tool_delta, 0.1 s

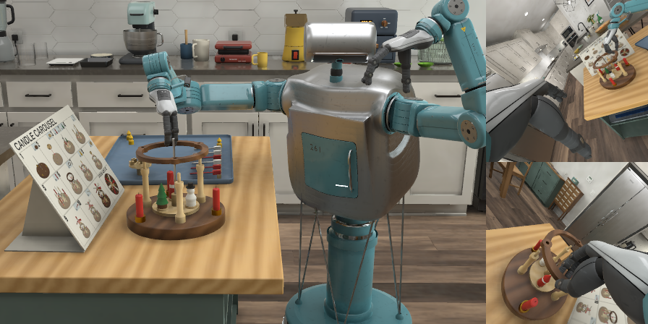R -197 429 1585, 2 100 -7, 23 -8 -97, 11, tips 17 32 124, 25 59 126, 5 58 125. L 335 245 1410, -24 97 -10, 89 26 38, 96, tips 15 12 123, 21 -106 124, 4 -106 125. Base. Camera 626, 0 30 96, 100 0 0

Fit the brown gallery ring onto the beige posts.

R500499510500500500489t504529489i497485494m500487493 L500500500
